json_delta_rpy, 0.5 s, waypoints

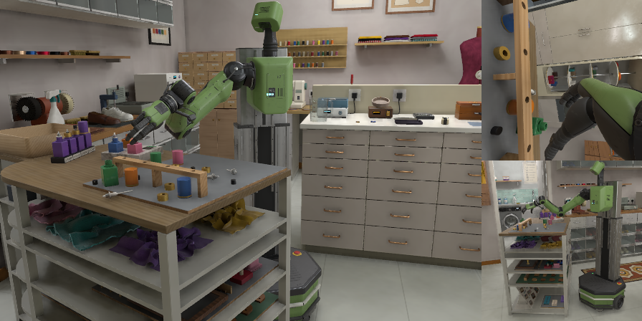R 536 -574 1032, -10 -74 -67, 96 -24 11, 82, tips 15 -3 124, 24 93 126, 6 96 125, -10 41 66. Base. Camera 1842 -508 1260, -95 19 -24, 20 98 -2

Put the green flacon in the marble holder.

{"arm": {"position": {"x": 3.5, "y": -36.6, "z": -6.2}, "rotation": {"roll": 12.2, "pitch": -7.3, "yaw": -15.9}, "grip": 0.68, "thumb": {"thumb_x": 0.0, "thumb_y": 7.4, "thumb_z": 0.4}, "index": {"index_x": 0.1, "index_y": -8.8, "index_z": -0.7}, "middle": {"middle_x": 0.0, "middle_y": -12.1, "middle_z": -0.4}, "ring": {"ring_x": -0.1, "ring_y": 0.0, "ring_z": -0.6}}}
